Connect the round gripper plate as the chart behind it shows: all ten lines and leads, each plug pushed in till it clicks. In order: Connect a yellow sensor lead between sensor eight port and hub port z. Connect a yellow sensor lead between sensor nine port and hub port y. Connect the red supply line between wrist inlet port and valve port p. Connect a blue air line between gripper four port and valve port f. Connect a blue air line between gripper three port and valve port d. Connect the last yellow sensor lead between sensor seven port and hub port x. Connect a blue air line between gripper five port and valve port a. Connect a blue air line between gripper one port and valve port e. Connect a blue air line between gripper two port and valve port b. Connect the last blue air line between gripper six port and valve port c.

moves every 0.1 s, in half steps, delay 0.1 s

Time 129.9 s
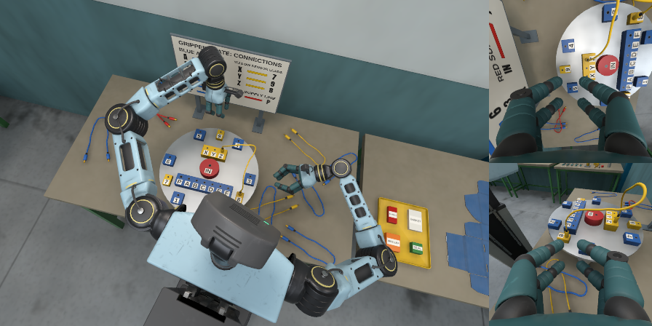C565 R552734339416554489487500599017t519483631i519517631m481517631r481483631e616712274 L494706394508600497467500406023t519520631i519481631m481480631r481519631e428677357

R547496520508464450500
R541500511507474461500
R525500502507484476500
hold
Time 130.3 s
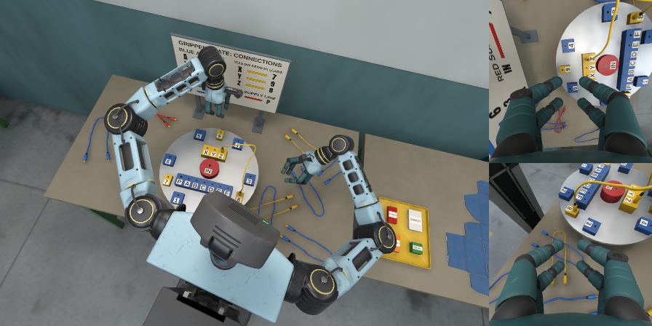C565 R561734343438575476468503595017t519483631i519517631m481517631r481483631e614704283 L494706394508600497467500406023t519520631i519481631m481480631r481519631e428677357

hold
hold
hold
hold
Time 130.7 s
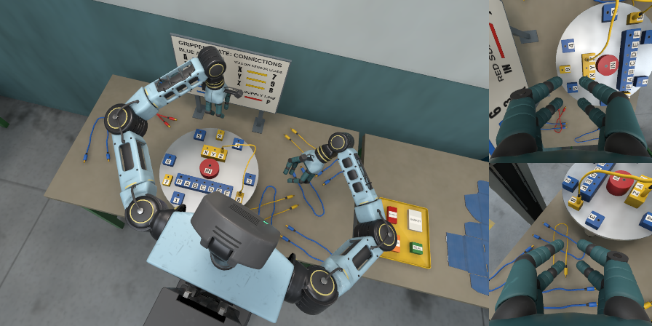C565 R562734343441577476465503594017t519483631i519517631m481517631r481483631e614703283 L494706394508600497467500406023t519520631i519481631m481480631r481519631e428677357

R498502499
R497502498 L498500499
hold
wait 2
L499498497 B501500499
